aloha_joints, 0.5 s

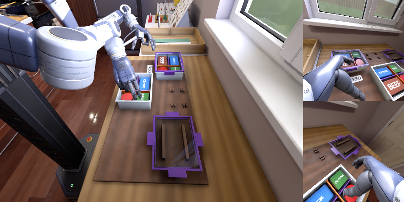R joints -4 69 -99 81 50 -107 163, 434 10 124, 15 12 -98, 32 -95 -7, 75, tips 15 2 125, 24 92 125, 6 92 125, -10 40 66, -22 39 60. L joints 50 23 -1 78 56 -99 -24, 443 349 145, -2 -71 -70, -100 1 1, 96, tips 15 12 123, 23 -105 124, 6 -106 126, -10 -40 66, -21 -39 59. Torso joints 731. Base. Camera 529 -445 513, -4 70 -71, 100 3 -3
[0.875, 0.397, -0.009, 1.361, 0.985, -1.733, -0.413, 1.00, 0.015, 0.012, 0.123, 0.023, -0.105, 0.124, 0.006, -0.106, 0.126, -0.010, -0.040, 0.066, -0.021, -0.039, 0.059, -0.072, 1.201, -1.722, 1.411, 0.879, -1.867, 2.842, 0.79, 0.015, 0.002, 0.125, 0.024, 0.092, 0.125, 0.006, 0.092, 0.125, -0.010, 0.040, 0.066, -0.022, 0.039, 0.060, 0.731, 0.000, 0.000, 0.000]

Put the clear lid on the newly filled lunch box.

[0.876, 0.398, -0.009, 1.359, 0.985, -1.733, -0.415, 1.00, 0.015, 0.012, 0.123, 0.024, -0.106, 0.125, 0.006, -0.106, 0.126, -0.010, -0.040, 0.066, -0.021, -0.039, 0.059, 0.341, 1.288, -1.998, 1.739, 0.589, -1.548, 2.684, 0.79, 0.015, 0.002, 0.125, 0.023, 0.092, 0.126, 0.006, 0.092, 0.125, -0.010, 0.040, 0.066, -0.022, 0.039, 0.060, 0.731, 0.000, 0.000, 0.000]
